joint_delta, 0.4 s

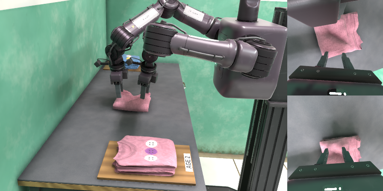R joints 117 5 -133 76 -70 35 -24, 544 -115 856, -8 -19 -98, -3 -98 20, 44. L joints 100 6 -98 96 -69 3 166, 429 -113 857, 9 -23 -97, -27 -94 20, 44. Torso joints 619. Base. Camera 374 1083 1317, 5 -93 -37, -100 -6 3

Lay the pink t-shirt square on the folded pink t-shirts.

R476476518474512502518500 L508530475529497500497500 B500500500
